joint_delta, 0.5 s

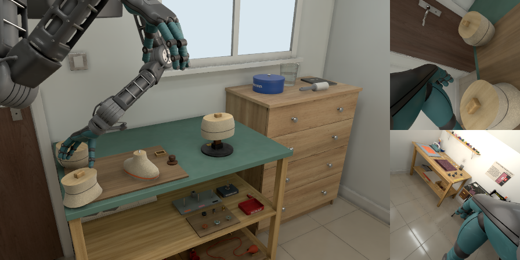R joints 14 26 -12 136 14 -109 40, 456 -232 553, 2 7 -100, 97 -25 0, 96, tips 15 -12 123, 21 106 124, 4 106 125, -13 107 122. L joints 16 10 -96 83 -116 57 54, 12 -120 152, -4 -49 -87, 100 -10 0, 96, tips 15 17 120, 21 -111 121, 4 -111 122, -13 -112 119. Torso joints 688. Base. Camera 785 -781 649, -39 84 -38, 91 42 -1

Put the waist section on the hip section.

L487473502420522476444500t500500500i500500501
